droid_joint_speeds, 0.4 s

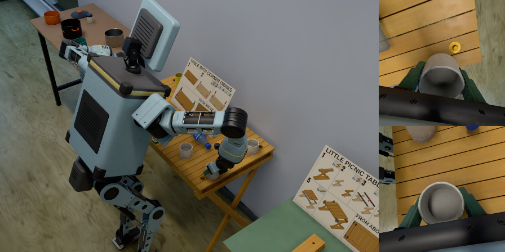R joints -33 129 -4 119 16 18 30, 318 -310 771, 0 58 -81, 100 0 -1, 66. L joints 116 99 -117 115 -101 67 -103, 306 526 797, -1 -1 -100, -86 51 1, 66. Torso joints 417. Base. Camera -630 -1434 2251, 45 63 -63, 81 -59 -1

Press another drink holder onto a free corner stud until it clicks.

[0.29, 0.09, -0.20, 0.08, 0.01, 0.11, 0.07, 0.49, 0.00, 0.00, 0.00, 0.00, 0.00, 0.00, 0.00, 0.49, 0.000, 0.000, 0.000, 0.000]
